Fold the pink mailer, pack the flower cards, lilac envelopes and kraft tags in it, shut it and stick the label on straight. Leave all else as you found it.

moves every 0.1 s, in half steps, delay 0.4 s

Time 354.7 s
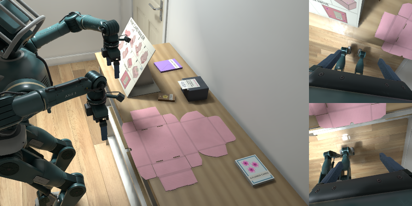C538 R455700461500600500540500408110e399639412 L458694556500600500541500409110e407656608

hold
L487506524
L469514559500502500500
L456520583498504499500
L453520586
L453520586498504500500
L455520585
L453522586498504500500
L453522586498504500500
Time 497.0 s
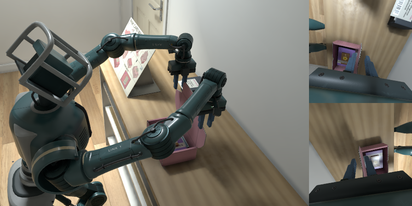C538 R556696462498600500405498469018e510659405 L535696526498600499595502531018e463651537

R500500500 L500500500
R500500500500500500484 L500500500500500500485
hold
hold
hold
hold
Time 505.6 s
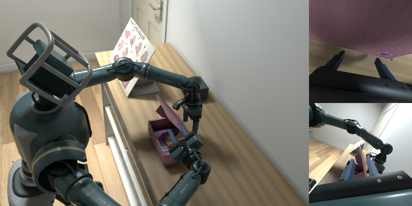C538 R525693462468500595573436525029e498686350 L548732504503600492469509595090e474671528

hold
hold
hold
hold
R484518495505500484500
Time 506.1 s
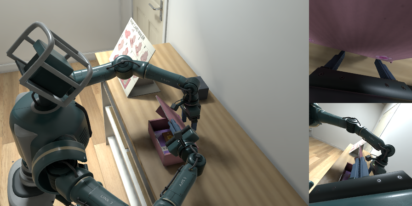C538 R523693467468500595573436525002e499686352 L547733503503600492469509595090e473671528

R465542488512500461500
R457558486518500448500
R463562487518500443500
R470564488518502443500
R474564489518502443500
R479560492518502443500e488526493
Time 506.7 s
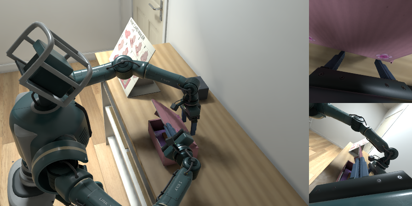C538 R517700465467500595555419519002e496691349 L547733503503600492469509595090e473671528

R485552493518502443500
R493536496518502443500
R501520498518502443500
R510504504518500443500
R516494505519500441500
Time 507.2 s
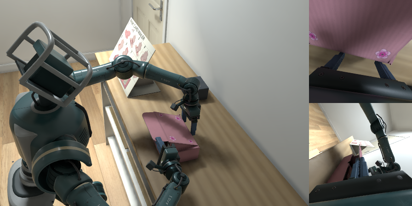C538 R510715463467500595507400502002e493699346 L547733503503600492469509595090e473671528

R521490508521502443500
R525486508521502443500
R531480510521502443500e512502514
R537474513520502444500e515502518
R529480511515502460500
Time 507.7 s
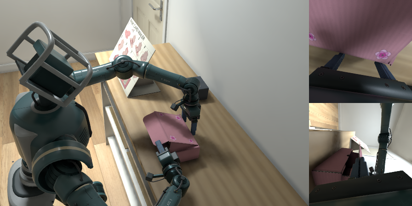C538 R512717463467501594456411485002e493703347 L547733503503600492469509595090e473671528

hold
R500490500497502512500
R498480499490502536500
R498476499486500550500
R498474499484498553500
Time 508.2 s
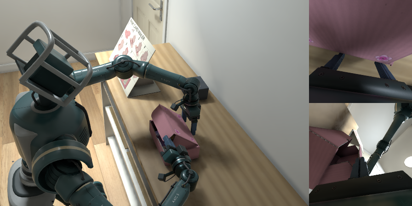C538 R519713466467501594427437475002e496704351 L547733503503600492469509595090e473670528

R496474500485498552500
R496474500483500551520
R498482499488500535500
R498494499496500514500
hold
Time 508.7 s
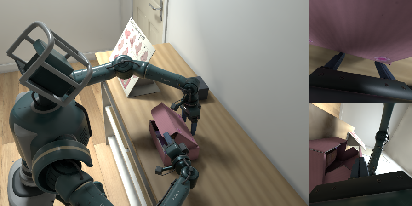C538 R519707466468500595460409487002e496700350 L547733503503600492469509595090e473670528

hold
R500500500
hold
hold
R518490459494498513507 L498500499
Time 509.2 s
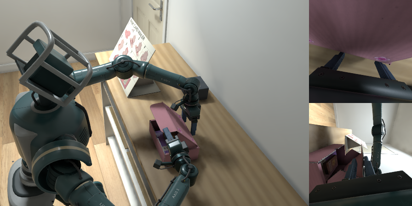C538 R518705466468500595475403492022e496698350 L547733503503600492469509595090e473670528

R534480425490496520510 L496500500
R536472440482488498500e500462493
R529468483476476471500 L498500499
R526462511472468455500
R524462522468466448504
R520464529470466446500
R516472535470466446500
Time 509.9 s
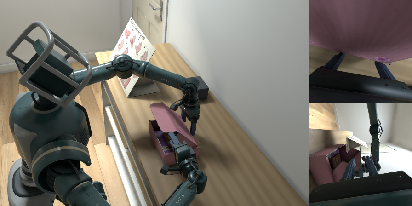C538 R525700455462509592477403500032e497691349 L546733503503600492469509595090e473670529

R511480540470466446500
R504486543470466446504
R500494547470466446500e512432587
R498498550471466445500e505432588
R497502552471466445500e497440585
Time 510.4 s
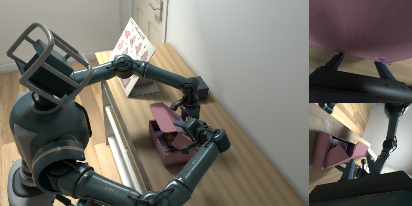C538 R530691462451554568433427510036e509675371 L546733503503600492469509595090e473670529

R495506553471466447504e492446586
R493506554470466446500
R493504554470466446500
R493506554471466447500
R495506551472468450500
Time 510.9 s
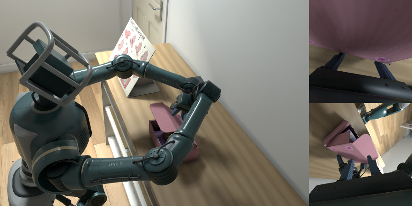C538 R530690475472590534404471497044e510659395 L546733503503600492469509595090e473670529

R496502530482480468500
R498500511496492488503
hold
hold
hold
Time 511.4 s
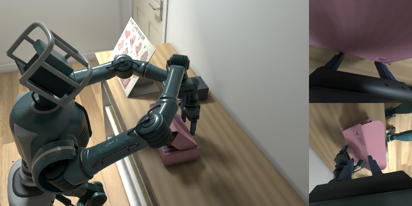C538 R529691489512599504406512469044e504649414 L546733503503600492469509595090e473670529

hold
hold
R482520491501502498500
R463540484501502494500
R455550482504502490500
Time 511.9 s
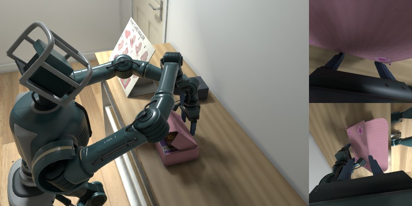C538 R529691489514599505406514468047e504649414 L546733503503600492469509595090e473670529

R457550486505502489497
R467548489506502483500
R478542494507500476496
R490536496509500470500
R500530500511500467494
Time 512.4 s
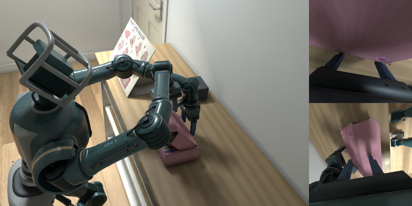C538 R520701486520598507407521469046e505649406 L546733503503600492469509595090e473670529

R508526502512500465500e490484501
R512522503511500462495
R512522503510502464500
R512526503510502469500
R510530504506500478500
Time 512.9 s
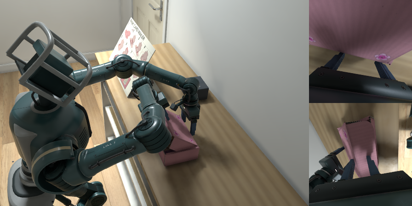C538 R518710485546587516417549473036e504647403 L546733503503600492469509595090e473670529

R506532501503500488500
R503532499
R499532497
R497532498498502503500
R495528497495502511503
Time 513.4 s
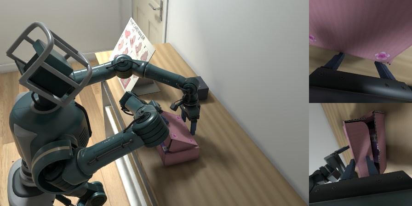C538 R518716485565573522431569477033e503646407 L547733503503600492468509594090e473670529

R491518495488500535500
R489506495481500559511
R487498494477500568500
R483494497479498565500
R487496499488498542500
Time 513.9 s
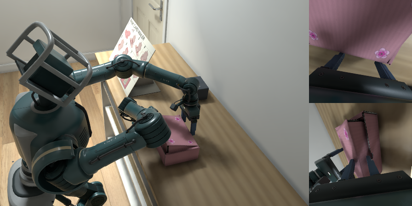C538 R516723484557580519424560475037e505650408 L547733503503600492468509594090e473670529

R496504500
R497522498498500508500
R495538497496500510500
R497542498
R498536499
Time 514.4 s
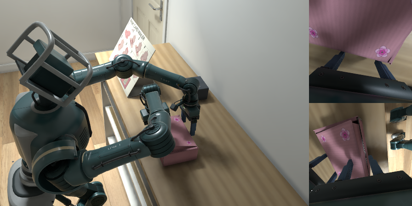C538 R513722483518598506407519469047e508656406 L546733503503600492469509595090e473670529

R500522500499500502500
R500510500
hold
hold
R503462499e492478498 L504462524
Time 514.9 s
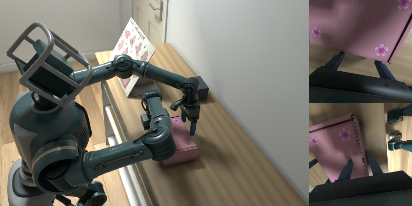C538 R512730483513599505406514469047e510660407 L546733503503600492469509595090e473670529

R505422499500500500500 L503426549500500500490
R511422502509498494500 L482422568503500499500
R514450499515494491497 L458446577506500501484e464450560
R521468501519490488500 L446460584508500502500e451450569
R524472503520490486500 L438464582507500504488e444456569
R524474507520490486500 L428466576507500504500
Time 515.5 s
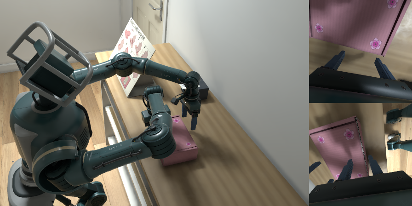C538 R513720483514599505406515469047e508654404 L546723510503600492469509595082e470665533

R523476512520490486500 L422466567507500504490
R525482520524490484500 L411466549
R528484531529488480500 L402466529502500501492
R528488545533484476500 L397468515
R527490556537482474497 L395470504502500501492
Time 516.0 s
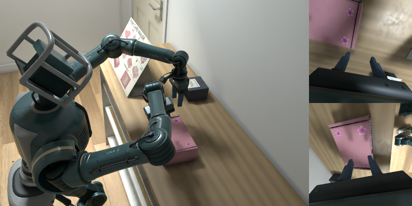C538 R519711484524594524412531465044e508654395 L530712531501600499468502595055e454653552

R527496563539482475500 L395470499e413480538
R528496566540482473500 L394470496499500502492e414486534
R527498568540482473500 L393472491e416494531
R524498568540482473500 L394474485501500503493
R522500572539484475500 L397476472
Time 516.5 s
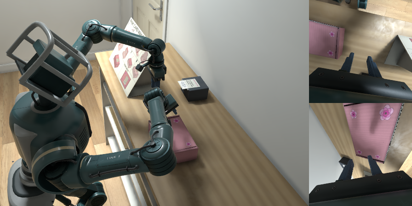C538 R526708495536576554426559466041e510660391 L503703537501600500469500595035e430646566

R520504575535484477500 L407480464
R518508586523490486500e508558559 L442490476
R517514599 L480496490
R513518606 L498500499
R508522606
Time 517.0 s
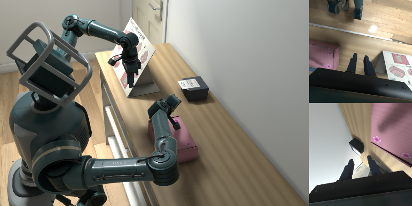C538 R532708514539543582448583481041e514677396 L475696532501600500469500595020e410646573

R506522605
R505522599e467510604
R502514562
R501504522
hold
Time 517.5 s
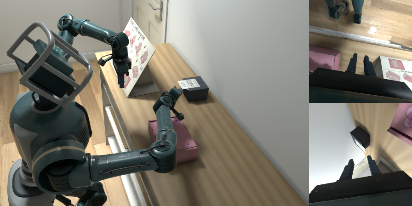C538 R535712541537535586452587485041e511683422 L470695530500600500469500595020e409646573

hold
R499500502
hold
hold
R501500503
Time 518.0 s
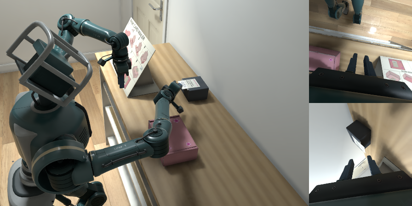C538 R536714552538535586452587485041e508684430 L470695530500600500469500595020e409646573

hold
hold
hold
B501502500
B503509500
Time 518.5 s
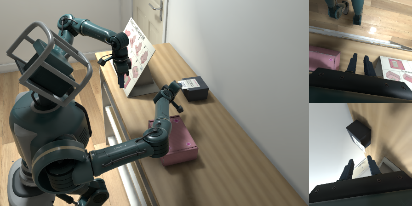C538 R536714552538535586452587485041e508684431 L470695530500600500469500595020e409646573

B506517500
B508524500
B509527500
B509526500
B508521500
B505513500
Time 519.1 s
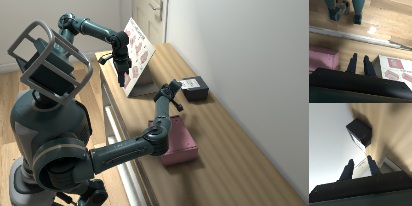C538 R536714557538535586452587485041e508684438 L470695535500600500469500595020e409646580

hold
hold
hold
hold
hold
